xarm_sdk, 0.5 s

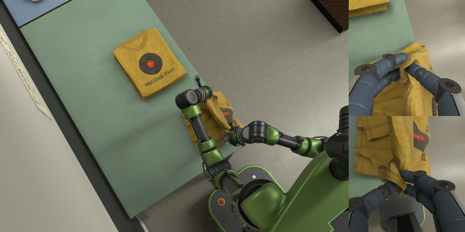R 374 -1 1017, 38 -19 -91, -6 -98 18, 0, tips 0 -17 143, 12 -1 144, -12 1 145. L 616 -15 1018, 31 -30 -90, -41 -90 16, 0, tips 0 5 144, 12 -7 147, -12 -10 145. Base. Camera 162 461 2715, 24 -16 -96, -59 -81 -1
right.set_servo_cartesian([374.4, -1.0, 1016.9, 168.9, -22.5, 0.5])
right.set_gripper_position(0)
right.move_thumb(0.0, -17.2, 143.0)
right.move_index(11.5, -0.9, 144.3)
right.move_middle(-11.5, 0.5, 144.7)
left.set_servo_cartesian([616.3, -14.9, 1017.6, 169.9, -23.7, -20.5])
left.set_gripper_position(0)
left.move_thumb(0.0, 5.2, 144.3)
left.move_index(11.5, -6.8, 147.5)
left.move_middle(-11.5, -9.7, 144.8)
base.move(0.0, 0.0, 0.0)

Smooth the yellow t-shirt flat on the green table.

right.set_servo_cartesian([377.6, 44.4, 981.8, 169.6, -17.5, -0.7])
right.set_gripper_position(3)
right.move_thumb(0.0, -0.1, 135.7)
right.move_index(11.5, -13.9, 136.9)
right.move_middle(-11.5, -13.4, 137.2)
left.set_servo_cartesian([619.0, 30.5, 982.4, 170.1, -21.5, -22.0])
left.move_thumb(0.0, -16.6, 132.2)
left.move_index(11.5, 14.2, 136.7)
left.move_middle(-11.5, 3.9, 139.1)
